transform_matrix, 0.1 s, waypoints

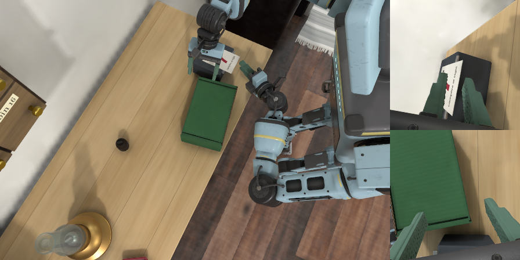R 537 -99 178, 9 40 -91, 98 -21 1, 78. L 381 -182 99, 56 -80 -21, -23 10 -97, 22. Base. Camera 535 393 1104, 2 -29 -96, -100 -6 0
right matrix: 0.187 0.978 0.091 0.537 0.895 -0.208 0.395 -0.099 0.406 0.008 -0.914 0.178; gripper: 0.078
left matrix: -0.797 -0.225 0.560 0.381 -0.590 0.098 -0.801 -0.182 0.126 -0.969 -0.211 0.099; gripper: 0.022
base: 0.000 0.000 0.000

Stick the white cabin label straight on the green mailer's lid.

right matrix: 0.190 0.978 0.090 0.537 0.896 -0.210 0.390 -0.099 0.400 0.007 -0.916 0.178
left matrix: -0.796 -0.227 0.561 0.398 -0.591 0.096 -0.801 -0.188 0.128 -0.969 -0.210 0.089; gripper: 0.019
